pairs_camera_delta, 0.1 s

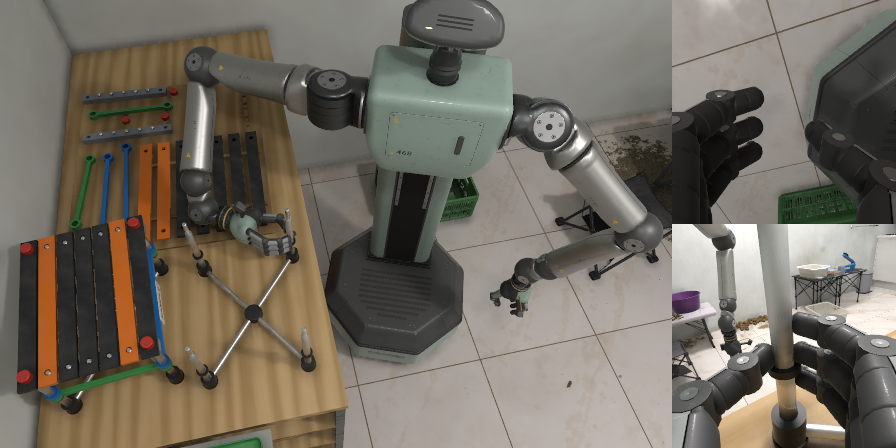R -121 34 1298, 94 30 -17, -35 78 -52, 10, tips 0 -14 144, 23 13 146, 0 13 146, -23 13 146. L 559 263 1720, 0 54 84, -99 -13 8, 30, tips 0 25 145, 23 -23 146, 0 -23 146, -23 -23 146. Base. Camera 2050, 0 -54 -84

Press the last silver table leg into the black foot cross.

R: position x=+0 y=+1 z=+2 rotation rx=+0.1 ry=+0.0 rz=+0.0 grip=-10 thumb thumb_x=+0 thumb_y=-1 thumb_z=+0 index index_x=+0 index_y=+0 index_z=+0 middle middle_x=+0 middle_y=+0 middle_z=+0 ring ring_x=+0 ring_y=+0 ring_z=+0 | L: position x=+0 y=+0 z=-1 rotation rx=+0.0 ry=+0.1 rz=+0.0 grip=-1 thumb thumb_x=+0 thumb_y=+0 thumb_z=-1 index index_x=+0 index_y=+0 index_z=+0 middle middle_x=+0 middle_y=+0 middle_z=+0 ring ring_x=+0 ring_y=+0 ring_z=+0 | base forward=+0 left=+0 turn_left=+0.0
